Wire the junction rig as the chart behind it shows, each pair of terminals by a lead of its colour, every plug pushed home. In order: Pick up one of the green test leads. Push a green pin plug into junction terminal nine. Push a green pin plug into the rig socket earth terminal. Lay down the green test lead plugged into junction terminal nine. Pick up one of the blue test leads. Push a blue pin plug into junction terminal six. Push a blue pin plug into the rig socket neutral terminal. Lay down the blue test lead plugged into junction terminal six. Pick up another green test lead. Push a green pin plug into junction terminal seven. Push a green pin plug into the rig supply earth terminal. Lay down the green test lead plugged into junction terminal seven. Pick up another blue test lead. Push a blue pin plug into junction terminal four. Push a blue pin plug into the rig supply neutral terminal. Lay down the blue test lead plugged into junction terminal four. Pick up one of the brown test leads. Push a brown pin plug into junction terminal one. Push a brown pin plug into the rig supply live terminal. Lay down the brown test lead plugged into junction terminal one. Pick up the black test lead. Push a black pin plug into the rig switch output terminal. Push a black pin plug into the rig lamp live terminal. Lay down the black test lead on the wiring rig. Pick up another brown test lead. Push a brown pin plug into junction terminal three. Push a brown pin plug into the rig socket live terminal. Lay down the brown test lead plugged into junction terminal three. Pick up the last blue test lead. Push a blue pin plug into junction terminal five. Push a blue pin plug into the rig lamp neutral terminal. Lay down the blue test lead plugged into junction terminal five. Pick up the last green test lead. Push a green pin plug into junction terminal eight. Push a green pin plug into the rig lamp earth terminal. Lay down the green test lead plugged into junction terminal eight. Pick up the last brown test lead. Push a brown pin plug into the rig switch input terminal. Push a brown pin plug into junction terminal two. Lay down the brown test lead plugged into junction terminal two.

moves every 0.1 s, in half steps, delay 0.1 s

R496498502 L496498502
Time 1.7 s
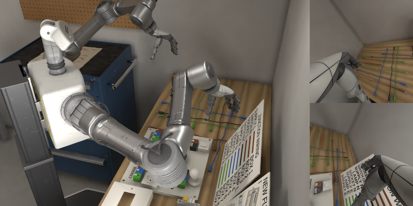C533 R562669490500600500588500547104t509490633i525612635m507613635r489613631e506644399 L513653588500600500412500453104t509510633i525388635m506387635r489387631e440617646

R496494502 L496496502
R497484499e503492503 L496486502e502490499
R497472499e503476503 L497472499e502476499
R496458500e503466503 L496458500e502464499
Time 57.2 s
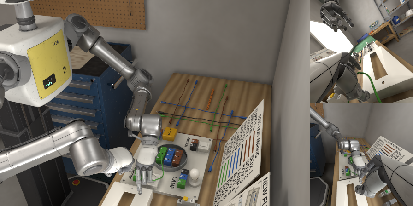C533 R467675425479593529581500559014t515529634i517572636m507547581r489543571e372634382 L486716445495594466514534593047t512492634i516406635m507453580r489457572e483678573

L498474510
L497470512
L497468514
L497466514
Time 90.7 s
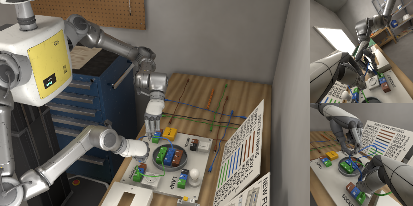C533 R483712474501593536600498503000t517540634i518561635m507548568r489546560e385679405 L495698490495594466513535593000t519454623i519441625m507452568r489454560e485670615

R496508502499502498500t504536482 Lt502483491
Rt504536482 Lt502483492
Rt504536482 Lt502483492
Rt504536482 Lt502483492
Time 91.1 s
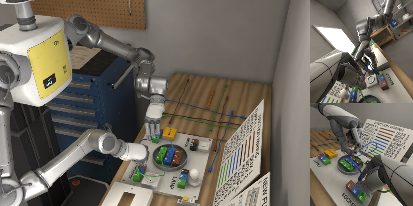C533 R483713474502594535600497502000t517540634i518561635m507548568r489546560e384680406 L495700490495594466513535593000t519454623i519441625m507452568r489454560e485671615

R500500500t504536482 Lt502483491
R500508500t504536482 Lt502483491
R500514500t504536482 Lt502483492
R498518501t504536482 Lt502483492
R498520501t504536482 Lt502483492
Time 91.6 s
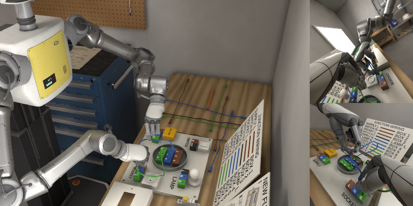C533 R484716474502594535600497502000t517540634i518561635m507548568r489546560e383681406 L495700490495594466513535593000t519454623i519441625m507452568r489454560e485671615

R498518501t504536482 Lt502483491
R498514501t504536482 Lt502483491
R498510501t505537481i508463479 Lt502483492
R498508501t505537481 Lt502483492
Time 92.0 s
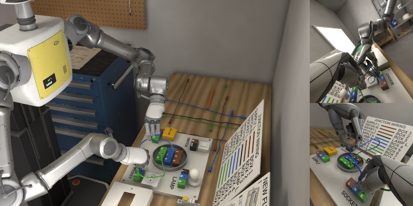C533 R484719474502593535600497502000t517540634i518561635m507548568r489546560e382682407 L495700490495594466513535593000t519454623i519441625m507452568r489454560e485671615

Rt505537481 Lt502483492
Rt505537481 Lt502483491
Rt505537481 Lt502483491
Rt505537481 Lt502483492
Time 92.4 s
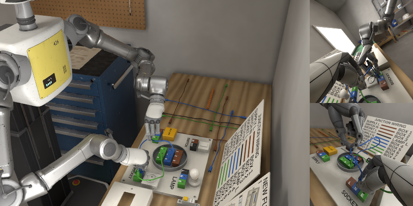C533 R484720474503593535600497502000t517540634i517561635m507548568r489546560e382682407 L495700490495594466513535593000t519454623i519441625m507452568r489454560e485671615

R498504501t505540479i508460476 Lt502483492
R496510502t506540478 Lt502483492
R496516502t506540478i509459475 Lt502483491
R496522500t505540478 Lt502483491
R496522500t505540478 Lt502483492
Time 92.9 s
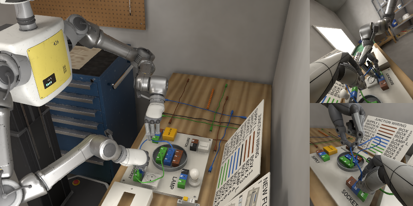C533 R483721474503593535600496502000t517541633i518561636m507548568r489546560e381683408 L494700490495594466513535593000t519454623i519441625m507452568r489454560e485671615

R494524501t505540478 Lt502483492
R494526501t505540478 Lt502483492
R496526500t505539478 Lt502483491
Rt505539478 Lt502483491
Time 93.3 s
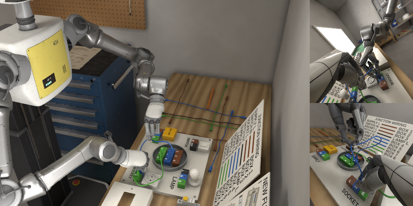C533 R483723474503593536600496502000t517541633i518562636m507549567r489546560e381684408 L494700490495594466513535593000t519454623i519441625m507452568r489454560e485671615

Rt505539478 Lt502483491
Rt505539478 Lt502483492
Rt505539479 Lt502483492
R496514502t504533484i507464481 Lt502483492
R498506501t503526489i505471487r500501500 Lt502483491
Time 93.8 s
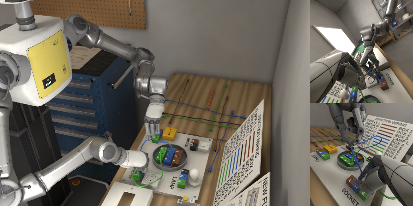C533 R483723474503593535600496502000t517541633i518562636m507549567r489546560e381684408 L494700490495594466514535593000t519454623i519441625m507452568r489454560e485671615

R500500500t502518494i504479492m500501500e508492494 Lt502483491
R501496502t501514496i502484494 Lt502483491
R501494502t501512496i500487495m500500501 L498498501t502483492
R501492502t501510497i497490496 Lt502483492
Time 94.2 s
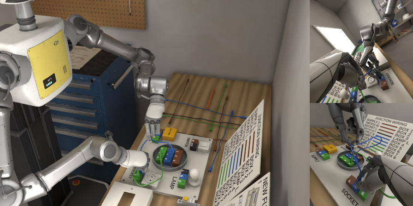C533 R484722474502594535600497502000t517539634i518561636m507549567r489547560e382683408 L495700490495594466513535593000t519454623i519441625m507452568r489454560e485671615

Rt501509497i500491497r500499500 Lt502483492
Rt501508498i501492498m500500501r500499501 Lt502483491
R498494501t501508498i501493498m500499502r500499502 Lt502483491
Rt501507498m500499503r500499503 Lt502483491
Rt501507498i501494498m500499503r500499503 Lt502483492
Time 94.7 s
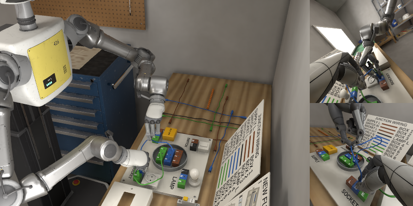C533 R484722474502594535600497502001t516538635i518561636m507548569r489546561e382683408 L495700490495594466513535593000t519454623i519441625m507452568r489454560e485671615

Rt501507498i501494498m500500503 Lt502483492
Rr500499502 Lt502483492
Ri500494498m500500502 Lt502483491
Rt501506498r500499502 Lt502483491
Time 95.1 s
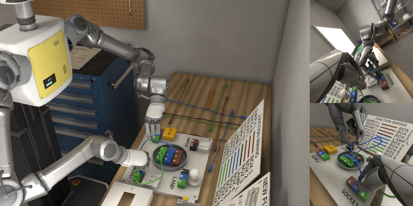C533 R484722474502594535600497502001t516538635i518562636m507548572r489545564e382683408 L495700490495594466513535593000t519454623i519441625m507452568r489454560e485671615

Rt500502499i500499499m500500502r500499503 Lt502483491
R499492498t499496499i499505499m500499505r500499505 Lt502483492
R499482492t499493500i499509500m500500506r500499506 Lt502483492
R497470482500498500500t499493500i499509500m500500505 Lt502483492
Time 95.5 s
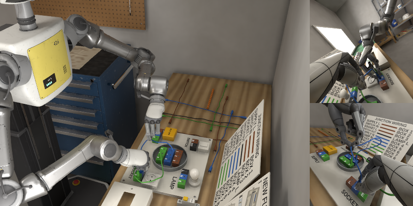C533 R484720473503593535600496502006t516534634i517566635m507547578r489543569e382682407 L495700490495594466513535593000t519454623i519441625m507452568r489454560e485671615

R496450469501488502500r500500502 Lt502483491
R496430460501480502500 L495498498t502483491
R494418455499472503500 L486498482t502483491
R490416452499466503500 L471498462t502483492
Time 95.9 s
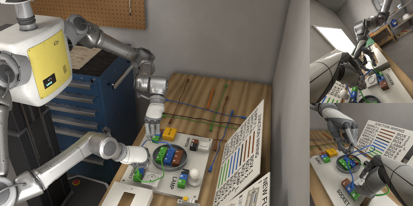C533 R483708465497594535599498514013t515530634i516571635m507547580r489543571e384667396 L494700488495594466514535593000t519454623i519441625m507452568r489454560e485671614

R483418444501466502500 L454498437t502483492
R479420435501468502500 L443498422t502483492
R472428429501470502500 L437500414t502483491
R471432426501470502500 L438506416t502483491
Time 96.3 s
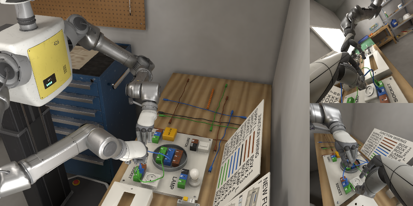C533 R479692452489594533593498537014t515529634i516571635m507547580r489543571e383643385 L483700473495594466513534593000t519454623i519441625m507452568r489454560e483679599

R470436424499472503500 L443526422t502483492
R469438426499474503500 L449548432t502483492
R472444434501476502500 L460568447t502483492
R476450445501478502500 L471574462t502483491
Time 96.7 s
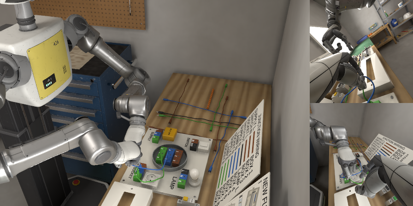C533 R472680437482594530585499553014t515529634i516571635m507547580r489543571e377628381 L473709458495594466514534593000t519454623i519441625m507452568r489454560e476687584

R484464461499484503500 L482562479t502483491
R489478479499490503500 L489540489t502483491
R494490492 L495518498t502483492
Lt502483492
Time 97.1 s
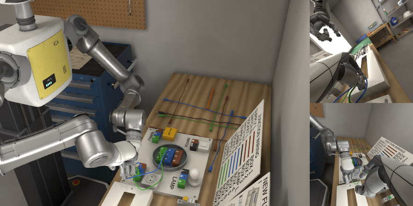C533 R470675431479593529580500560014t515529634i516571635m507547580r489543571e376625381 L470718455495594466514534593000t519454623i519441625m507452568r489454560e472690582

Lt502483492
Lt502483491
Lt502483491
Lt502483492
Lt502483492
L500498504t502483492
Lt502483491
Lt502483491
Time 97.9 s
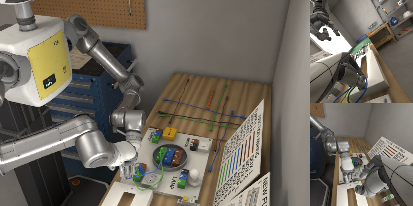C533 R470675431479593529580500560014t515529634i516571635m507547580r489543571e376625381 L470719455495594466514534593000t519454623i519441625m507452568r489454560e472690582

Lt502483492
Lt502483492
Lt501488496i502512495m500500501r500500501
Lt497507506i499493505m500501506r500502505
Lt494528510i497471510r500500507
Lt493535508i497468508m499501509r500502509
Lt494534503i498474504m499500507r500501506
Lt498516500i500489501m500500506r500502504
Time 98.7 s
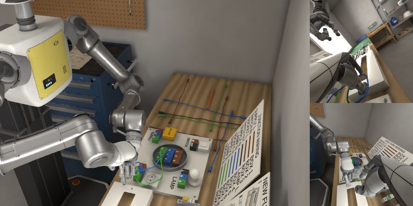C533 R470675431479593529580500560014t515529634i516571635m507547580r489543571e376625381 L470719455495594466514534593034t513483634i516413634m507453576r489456569e471691582

Lt499505500
Lm500500501
L499496503
hold
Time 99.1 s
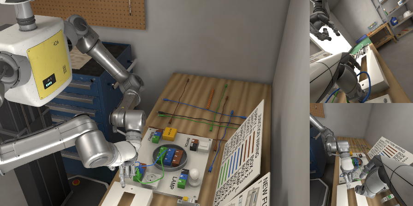C533 R470675431479593529580500560014t515529634i516571635m507547580r489543571e376625381 L470719455495594466513534593047t512492634i516406635m507453580r489457571e471691582

L500494504
L500490504
L502486506
L503482507
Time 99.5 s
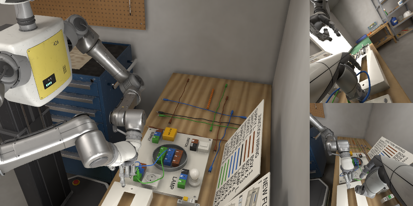C533 R470675431479593529580500560014t515529634i516571635m507547580r489543571e376625381 L471717455495594466514534593047t512492634i516406635m506453580r489457571e472690582

L502478510
L503472512
L505468513
L505466513
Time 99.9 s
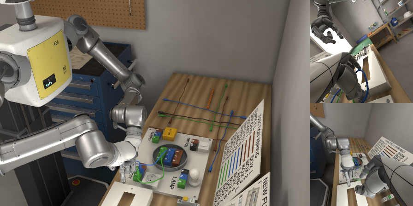C533 R470675431479593529580500560014t515529634i516571635m507547580r489543571e376625381 L472713457495594466513535593047t512492634i516406635m506453580r489457571e474688584

L505464513
L505464513
L505462513
L504462514
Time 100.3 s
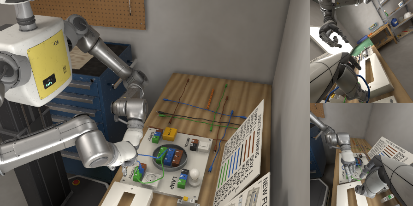C533 R470675431479593529580500560014t515529634i516571635m507547580r489543571e376625381 L473706459495594466513535593047t512492634i516406635m506453580r489457571e477685585

L503464512
L501466508
L500472504
L499480503
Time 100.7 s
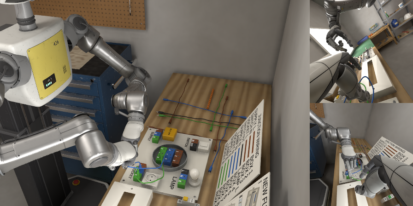C533 R470675431479593529580500560014t515529634i516571635m507547580r489543571e376625381 L474698461495594466513535593047t512492634i516406635m506453580r489457571e480683585

L498488501
hold
hold
L501496506
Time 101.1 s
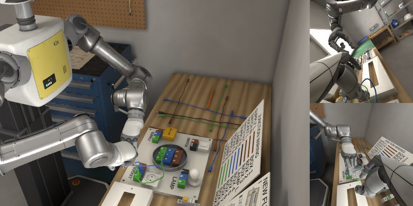C533 R470675431479593529580500560014t515529634i516571635m507547580r489543571e376625381 L474697460495594466513534593047t512492634i516406635m506453580r489457571e481682585

L510486519500496500500t501497496i500504496
L524472536502492499500t502493493i500507493
L540460559504488498500t503491490i500509490e514482542
L556456576504486500500t502491492i500509492e520474561
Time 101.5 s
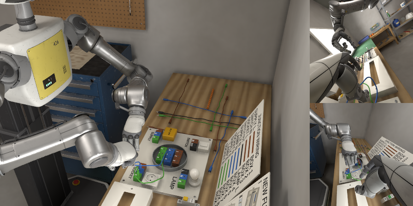C533 R470675431479593529580500560014t515529634i516571635m507547580r489543571e376625381 L477693465497594467510534594038t513486629i516412630m506453580r489457571e482680591

L564462588504488500500t502491495i501509495e520468576
L568472593503490501500t501492498i501510499
L568484593503492501500i501510500
L569492595503494501500i501511500
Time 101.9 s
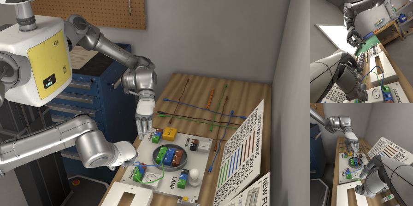C533 R470675431479593529580500560014t515529634i516571635m507547580r489543571e376625381 L491686483499595468502532595021t515476622i517425624m506453580r489457571e485673608

L569496595501494502500t501497500i501505500
L569500595501494502500t501495500i501505500
L569502595501492502500t501493500
L570502594501492502500t501496500i500503500
